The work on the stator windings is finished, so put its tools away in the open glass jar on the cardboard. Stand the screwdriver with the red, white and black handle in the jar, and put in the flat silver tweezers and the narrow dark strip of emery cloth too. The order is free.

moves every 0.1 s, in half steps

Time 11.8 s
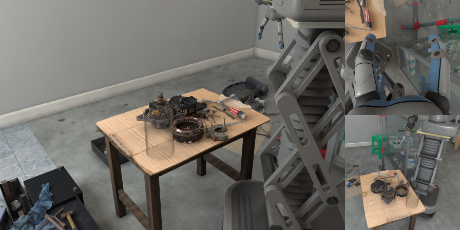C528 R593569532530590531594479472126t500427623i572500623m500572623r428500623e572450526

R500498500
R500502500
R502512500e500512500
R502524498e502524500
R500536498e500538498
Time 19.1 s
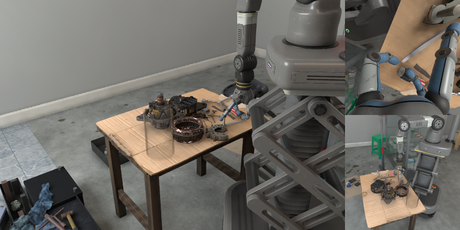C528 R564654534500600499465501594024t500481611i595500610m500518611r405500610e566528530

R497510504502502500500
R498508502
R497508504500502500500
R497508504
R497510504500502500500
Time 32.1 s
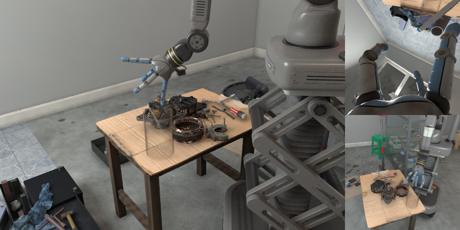C528 R470594484422561512485500401098t500444626i594500610m500556627r406500611e530493476

Rt500483497r498500498
Rr497500497
hold
Rr498500498
hold
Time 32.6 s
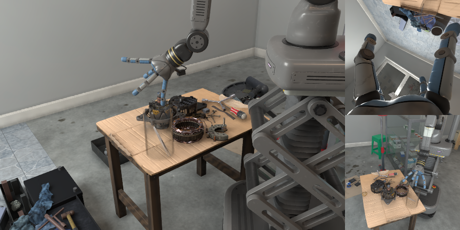C528 R470594484422561512485500401126t500427623i594500610m500573623r407500611e530493476

hold
R504498503t500501500i502500498m500499500r497500497
R511500514494508499500t500512500m500488500
R523502529488518498500
R533504541484528497500t500511499m500489499
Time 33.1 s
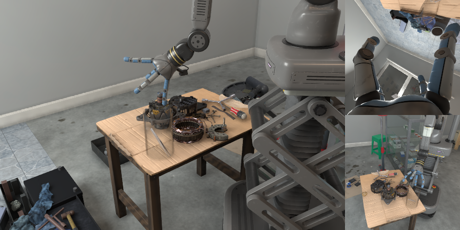C528 R473595487423563514479496402113t500437624i594500611m500563624r408500612e531492477

R539506550480534498500t500507499m500490499
R544506557478538498500t500506500m500489500
R549508564476542495500t500505500m500488500
R550508567476544495500t500506500m500488500
R552508567474544497500t500507500m500488500
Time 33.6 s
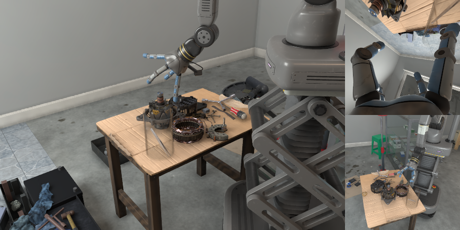C528 R485598503433569526446478419088t500446623i594500611m500548623r408500612e534491485

R552508567474544497500t500508500m500488500
R553510563476544495500t500508500m500488500
R552510561476544495500t500508500m500488500
R554512559476546495500t500507500m500488500
R555514555478546496500t500511500m500495500
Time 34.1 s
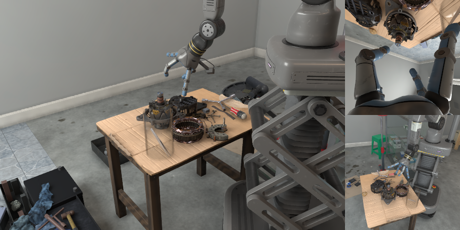C528 R499601521448578534418465455059t500458623i594500611m500531623r408500612e539489496

R555516551479546494500t500512500m500495500
R556520547479546494500t500512500
R557520543479546494500t500501500m500495499
R560522540476546495500t500504498i500500499m500490497r498500498
R558524538476544495500t500502499i502500498m500498499r496500496
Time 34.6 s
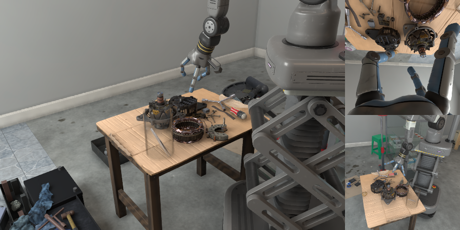C528 R514607533467588535407464501041t500469623i594500611m500524622r408500612e545490505

R561526534478544496500t500507499i501500499m500495499r497500498
R563528530478544496500t500506499i499500500m500496499r500500499
R564528528478544496500t500498501i504500497m500502501r496500496
R564530528476546495500t500499501i502500498m500506501
R565532525476546495500m500506502r496500497
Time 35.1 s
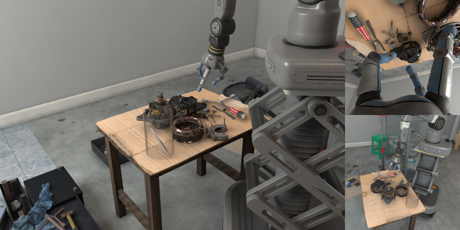C528 R531616542483595525415473546035t500473623i592500612m500522622r406500610e552495515

R565534525478546496500i503500497
R565534525478544496500
R565538525476544495500i504500497
R565550525478544496500
R563562524478544496500
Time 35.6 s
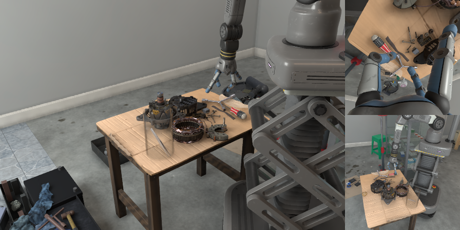C528 R548627548494599509442489581038t500474623i592500612m500525623r404500608e561505526

R547570521482534497500i503500497
R530576516486524497500i503500497
R517570509492514498500
R509560504i502500498
R504546501500502502500
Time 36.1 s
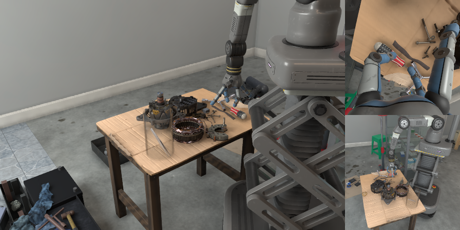C528 R556646552497600498460500591038t500474623i593500611m500525623r404500608e567525530

R502532500500502502500
R500516500i502500498
hold
Ri502500498
Ri504500496
hold
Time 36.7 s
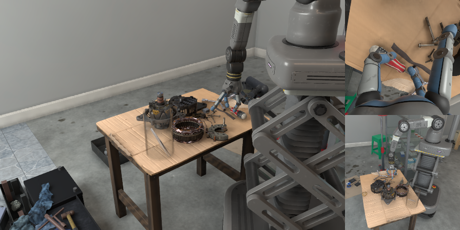C528 R556651552496600498460500592038t500474623i592500612m500525623r404500608e568530530

R500502498
R500508498
R500510498
R500510498
R500510498
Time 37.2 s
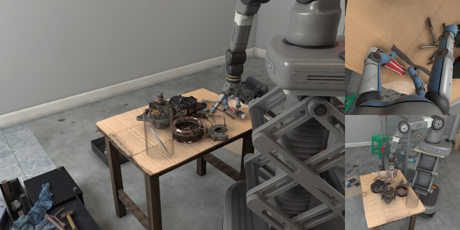C528 R556653552496600498460500592038t500474623i592500612m500525623r404500608e568532530

R500510498
R498508498
R499508496
R500510498
R500510500
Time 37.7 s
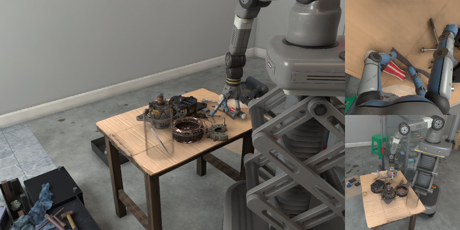C528 R555657551496600498460500592038t500474623i592500612m500525623r404500608e568536529

R500508500
R500506498
R502506500
R502508498
R500498500
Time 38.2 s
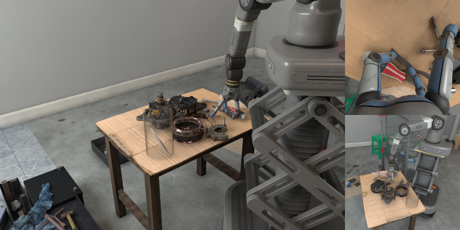C528 R555658552496600498460500592037t500474623i592500612m500524622r404500608e568538529

R500498498m500502501
hold
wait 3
Rt500502500m500499500
R502500498t500504500m500496500
Rt500504500
